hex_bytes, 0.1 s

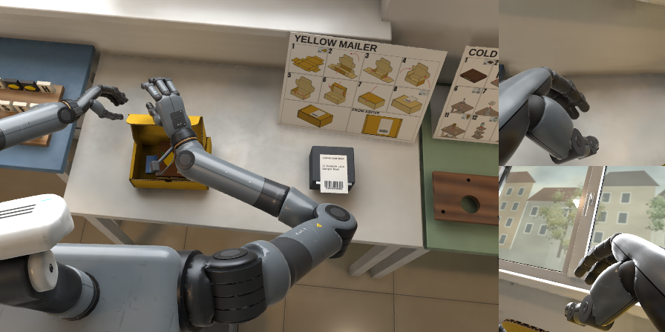R -240 1018 594, -59 44 68, 4 -83 56, 37, tips 17 20 123, 26 74 125, 6 74 125, -15 74 121. L -365 1201 663, 70 71 -3, -4 0 -100, 36, tips 17 -21 123, 26 -73 125, 6 -73 125, -15 -74 121. Base. Camera 1298, 1 93 37, 100 -1 0

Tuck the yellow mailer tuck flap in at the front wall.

7FF7927FE8008008009CD800800800800800800800800800800800800800800800800800800AC47FC7C67FE8048368008008357FF7FE834801800800800
